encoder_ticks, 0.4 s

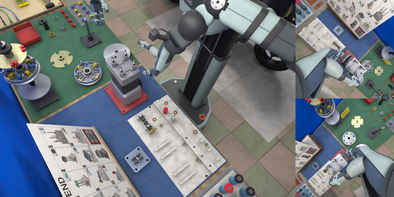R joints 137 40 65 109 54 -28 76, 488 -78 371, 13 87 -48, 25 -50 -83, 81, tips 13 -11 103, 18 89 104, 4 89 105, -10 90 102. L joints 137 55 75 123 69 -22 86, 454 151 372, 35 -80 -48, -12 -55 83, 81, tips 12 10 103, 18 -88 105, 3 -89 105, -11 -90 102. Torso joints 825. Base. Camera 671 512 880, -27 -40 -88, -86 51 4
3607,2500,2784,3292,2661,1733,2912,81,13,-11,103,18,89,104,4,89,105,-10,90,102,3607,2674,2896,3444,2836,1803,3024,81,12,10,103,18,-88,105,3,-89,105,-11,-90,102,825,0,0,2048

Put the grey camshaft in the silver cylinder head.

3607,2499,2784,3290,2661,1732,2912,81,13,-11,103,17,89,104,3,89,105,-10,89,102,3607,2674,2896,3443,2836,1802,3023,81,12,10,103,18,-89,105,3,-89,105,-10,-91,102,825,0,-14,2119
